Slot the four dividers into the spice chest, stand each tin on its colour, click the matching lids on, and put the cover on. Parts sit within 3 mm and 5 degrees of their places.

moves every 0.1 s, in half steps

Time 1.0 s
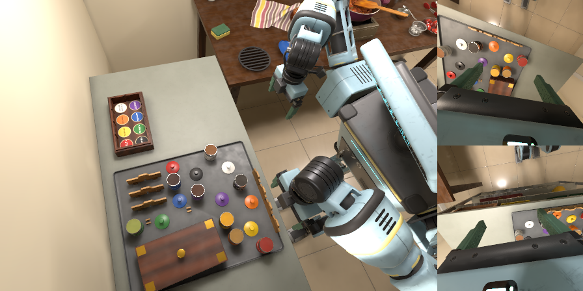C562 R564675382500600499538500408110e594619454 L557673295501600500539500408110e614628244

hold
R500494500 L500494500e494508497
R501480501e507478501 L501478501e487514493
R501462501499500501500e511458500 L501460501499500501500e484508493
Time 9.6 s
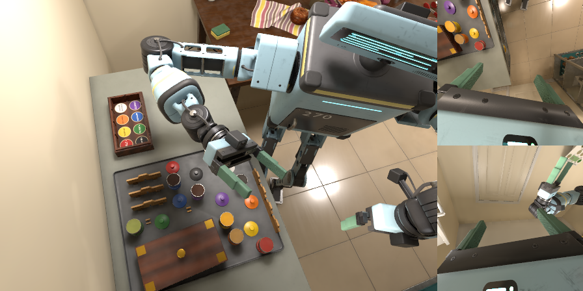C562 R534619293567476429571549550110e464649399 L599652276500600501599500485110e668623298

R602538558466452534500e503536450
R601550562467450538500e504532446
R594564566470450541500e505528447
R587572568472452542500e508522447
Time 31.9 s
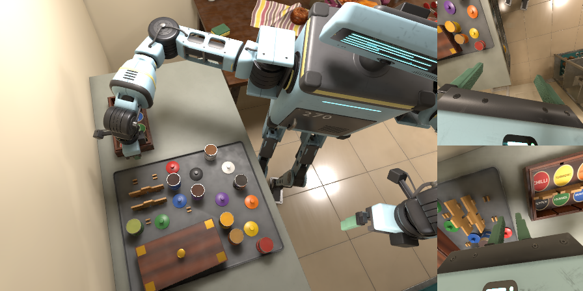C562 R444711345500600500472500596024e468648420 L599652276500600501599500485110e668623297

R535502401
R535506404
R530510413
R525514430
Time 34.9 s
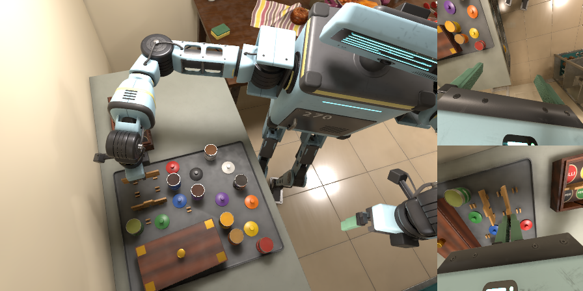C562 R449704328500600500470500595005e464649402 L599652276500600501599500485110e668623297

R466484592e510498580
R465494596500502500500e514504582
R466498594
R466498592
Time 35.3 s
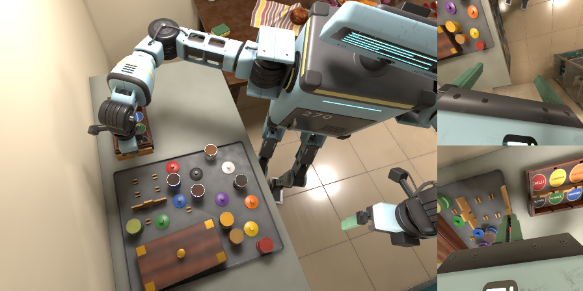C562 R442703349500600500471500596005e467649419 L599651276500600501599500485110e668623298

R466502597
R466498594
R465498593501502499500e527504559
R465502593e529506554
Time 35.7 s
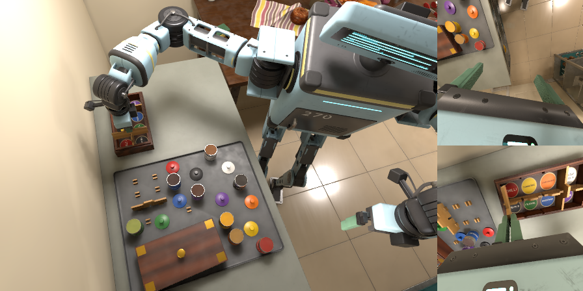C562 R434703369500600500471500596005e473648434 L599652276500600501599500485110e668623298

R465504593e530504553
R467506587e528500546
R473510576e525500537
R478516559e519502526
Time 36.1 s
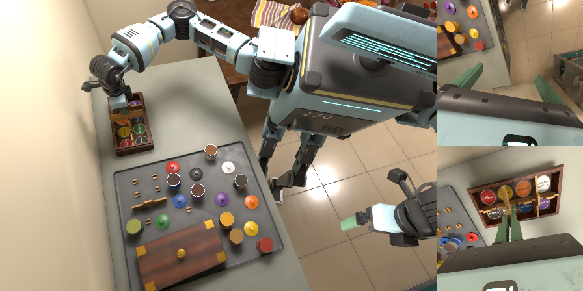C562 R428705387500600500472500596005e479649444 L599652276500600501599500485110e668623297

R487516537
R494512519
hold
hold
hold
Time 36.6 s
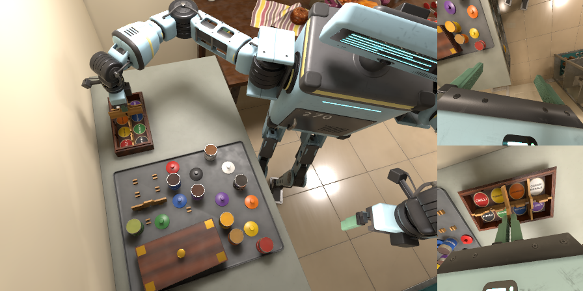C562 R427707391500600500472500596005e481649446 L599652276500600501599500485110e668623297

R501514499499502501500
R501528499
R501530499499500501500
R500524500
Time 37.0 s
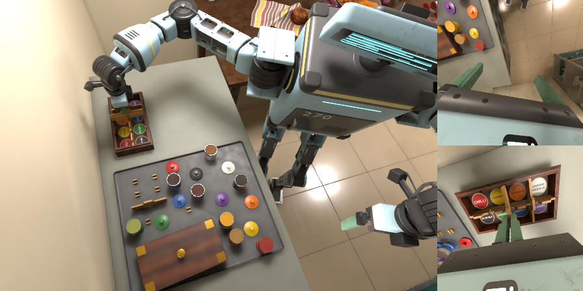C562 R427711391499600500472500596005e481650446 L599652276500600501599500485110e668623297

R500520500
R500518500
R501512499
hold
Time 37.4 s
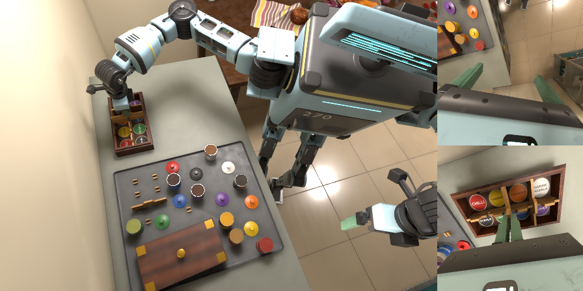C562 R427715391499600499472500596005e481650446 L599652276500600501599500485110e668623297

hold
R500500500
R500502500
R500510500e500510500
R501518499
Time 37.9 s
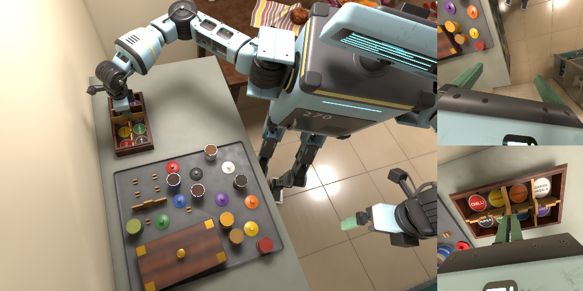C562 R427716391499600499472500596005e481651446 L599652276500600501599500485110e668623297

R501522499
R501524499
R501524499499500499500
R501524499
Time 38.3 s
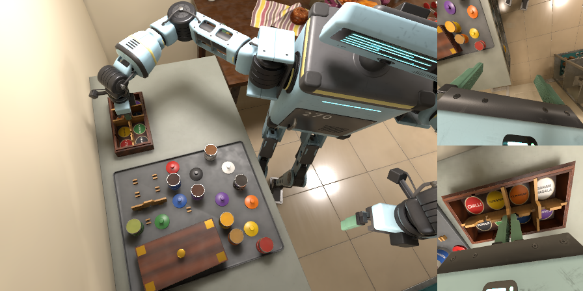C562 R427721391499600499472500596005e480652445 L599652276500600501599500485110e668623297

R501520499
R501514499
hold
hold
hold
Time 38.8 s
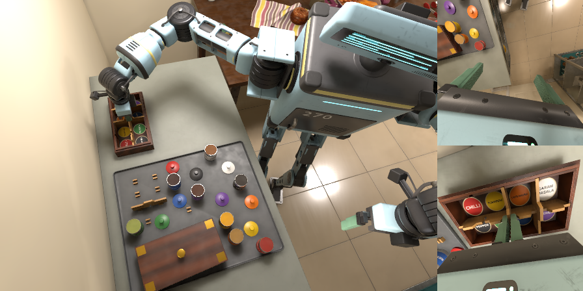C562 R427723391499600499472501596005e480652445 L599652276500600501599500485110e668623297

R501506499500500500510
R501506499500500500508
hold
hold
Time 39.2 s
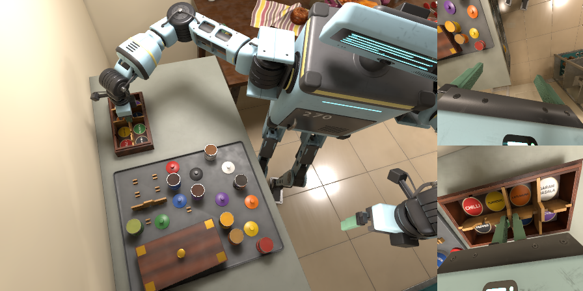C562 R427724391499600499472500596013e480652445 L599652276500600501599500485110e668623297

R500484500
R500460500e503498506
R505446483e500496500
R515450454e488494483
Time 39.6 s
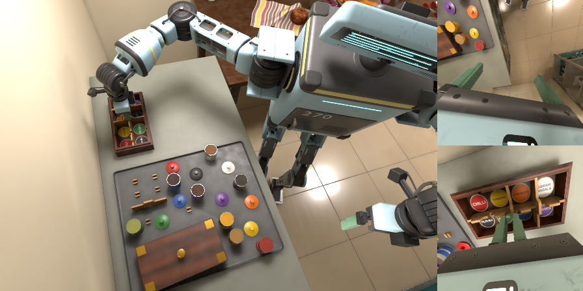C562 R428716388499600499472501596013e480651445 L599652276500600501599500485110e668623298

R526464428501498499511e479494470
R531478411e472496457
R535490404e469500449
R535498404
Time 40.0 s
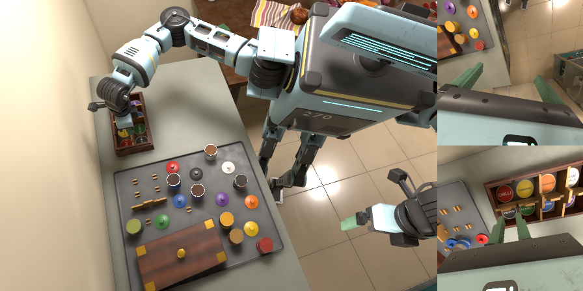C562 R435711369500600500471500596024e475650437 L599652276500600501599500485110e668623297

R536500403
R536500403
R534500403500498500500
R535502404
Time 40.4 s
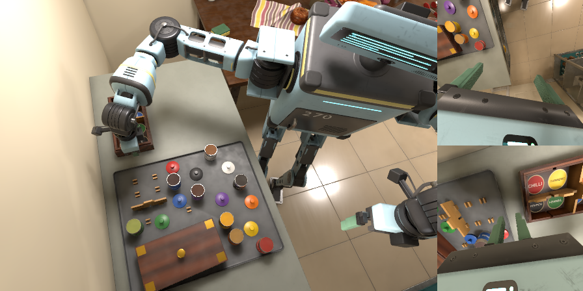C562 R441711351500600500471500596024e468649422 L599652276500600501599500485110e668623298

R535500404
R535500404
R535502404
R535504401500498500500
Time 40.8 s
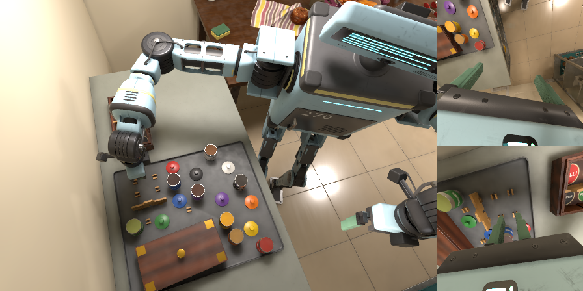C562 R450711327500600500471500596024e464649405 L599652276500600501599500485110e668623298

R532504407
R531508417
R525514433e504498435
R518518451
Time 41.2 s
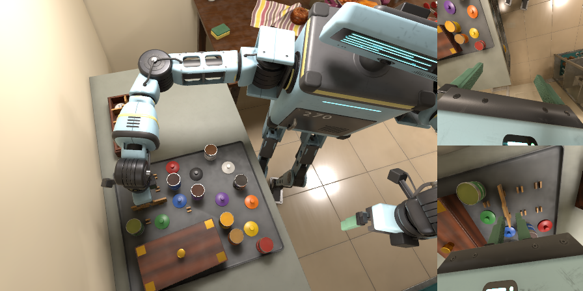C562 R456714310500600501470499595024e464650387 L599652276500600501599500485110e668623297

R509514473
R504508490
hold
hold
hold
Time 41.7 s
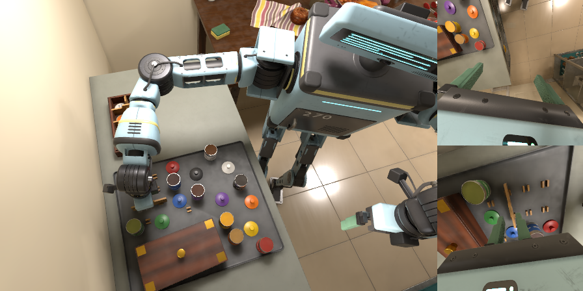C562 R456715308500600500470500595024e465650383 L599652276500600501599500485110e668623297

R494516500
R489532500
R490542499499500499500
R496540499
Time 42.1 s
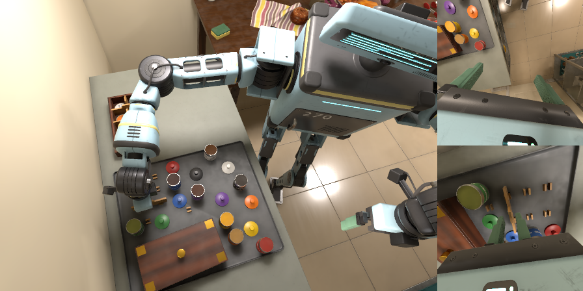C562 R455721308500600500470500595024e465651383 L599652276500600501599500485110e668623297

R500530500
R500516500500500500476
hold
R500502500
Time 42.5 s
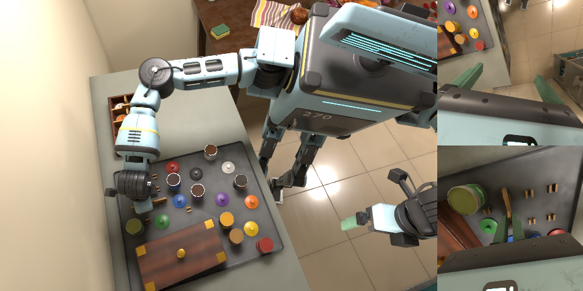C562 R455725308500600500470500595006e465652382 L599652276500600501599500485110e668623297

hold
R500502500
hold
hold
R500476500
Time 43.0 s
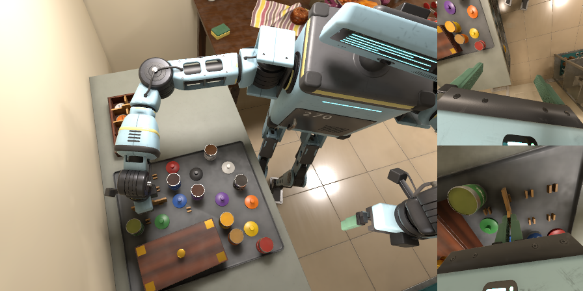C562 R455725308500600500470500595005e465652382 L599652276500600501599500485110e668623297

R500446500
R500424500
R499420504
R490430526
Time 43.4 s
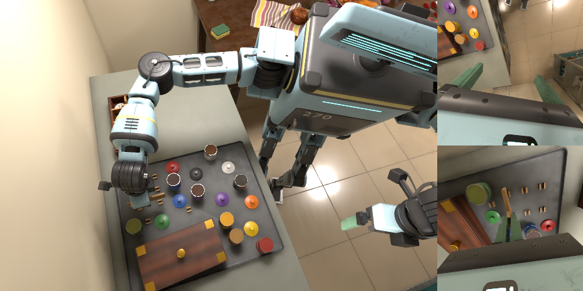C562 R454709309500600499470501595005e465649384 L599652276500600501599500485110e668623297

R480448553
R473468576
R469482589
R468492593500502500500
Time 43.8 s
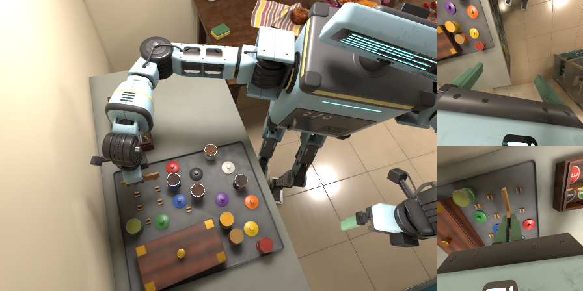C562 R449703323500600499470501595005e464649399 L599652276500600501599500485110e668623297

R468496593
R466500592
R466500592e514510573
R468500590
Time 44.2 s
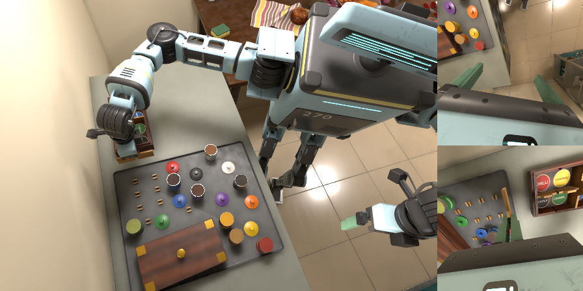C562 R442702345500600499471501596005e467650417 L599652276500600501599500485110e668623297

R468500593500502500500
R468502593
R468504590e525506559
R470506584e526510554
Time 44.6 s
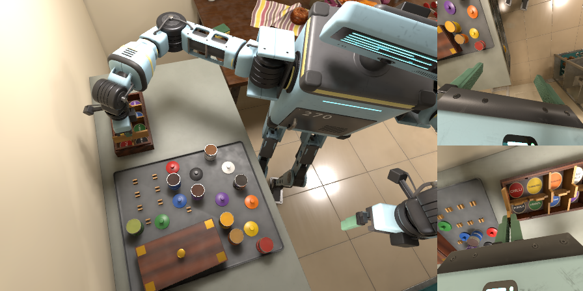C562 R435703365500600499472501596005e472651431 L599652276500600501599500485110e668623298

R474510574e523510543
R481516556
R487518534
R492512517
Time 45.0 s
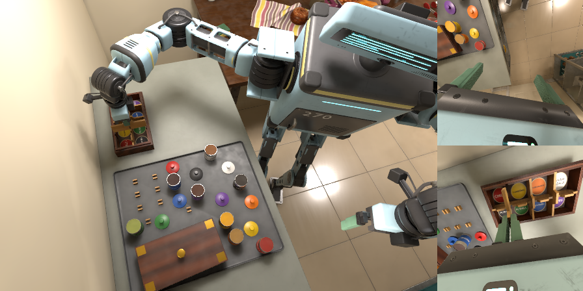C562 R431707376500600499472501596005e476653439 L599652276500600501599500485110e668623297

R497504506
hold
hold
R500516500501502499500
R501532501501502496500
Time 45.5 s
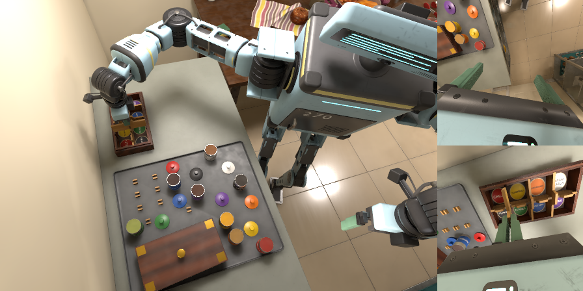C562 R431707376500600499472501596005e476652439 L599652276500600501599500485110e668623297

R501534501
R501526499
R503520500
R500518500
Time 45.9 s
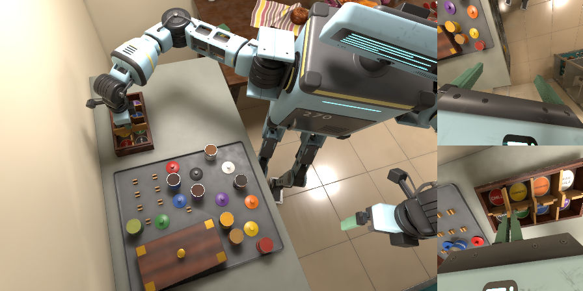C562 R431714376502600500472501596005e476652438 L599652276500600501599500485110e668623297

R501514501
hold
hold
hold
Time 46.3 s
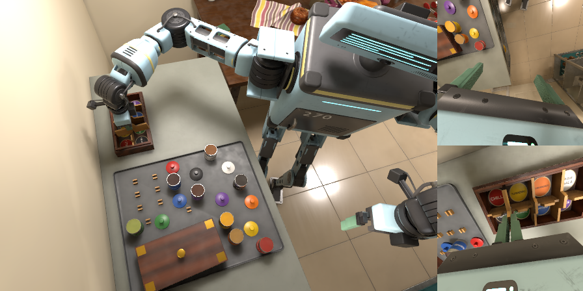C562 R431715376502600500472501596005e476652438 L599652276500600501599500485110e668623297

R500512500
R500522500e500508500
R501528501e500510500
R501530501
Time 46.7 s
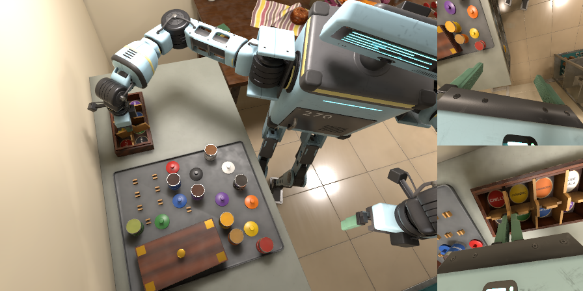C562 R431718376502600500472501596006e476654438 L599652276500600501599500485110e668623298

R504532501
R503536500
R501532501
R500524500
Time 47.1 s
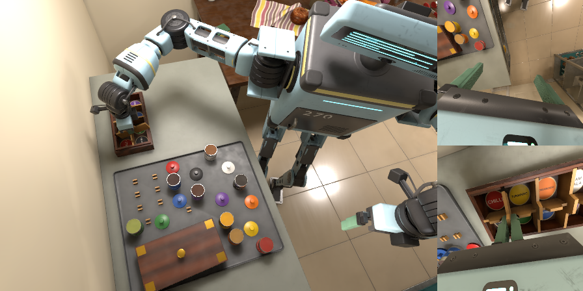C562 R431722377502600500472501596006e475654437 L599652276500600501599500485110e668623298

R500518500
hold
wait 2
R501508501
R503506500
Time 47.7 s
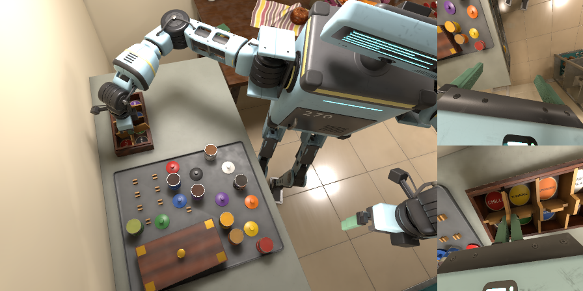C562 R431723376501600500472501596005e475654437 L599652276500600501599500485110e668623298

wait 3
R501506501
hold
R499506501
R499506499
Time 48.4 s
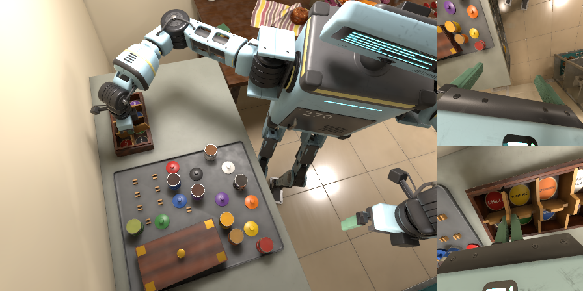C562 R431723376502600499472501596005e475654437 L599652276500600501599500485110e668623298

R500506497
R501504499
hold
hold
